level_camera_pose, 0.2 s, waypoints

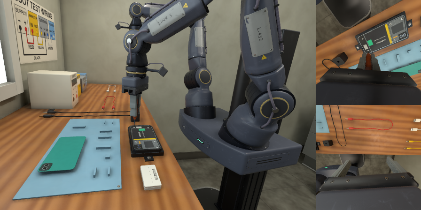R -123 15 943, 0 100 0, -32 0 95, 110. L -65 187 558, 0 100 0, -29 0 -96, 14. Camera 1085, 2 27 96, 100 -7 0
R469504486500600500468500595110 L484547389500600500471500404014

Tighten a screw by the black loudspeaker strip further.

L484547389500600500405500470000
